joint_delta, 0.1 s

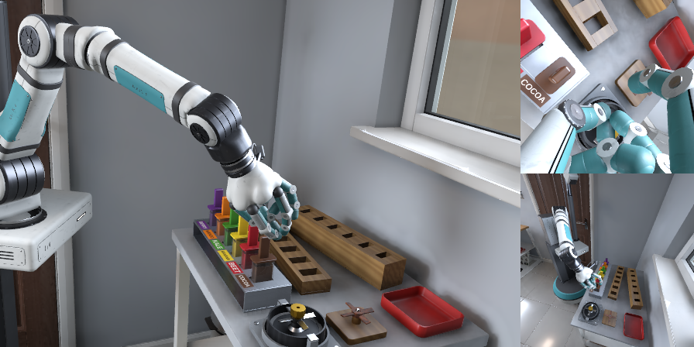R joints 26 21 87 32 55 22, 688 -179 187, 48 25 -84, 46 -89 0, 2, tips 0 -8 147, 42 -14 147, 7 7 148, -6 7 147, 20 6 94. Torso joints 509. Base. Camera 690 -1032 559, -5 95 -30, 99 7 8

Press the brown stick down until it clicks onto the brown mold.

R502487475488533522524t500485500i480506500m506512499r493512500l465489549
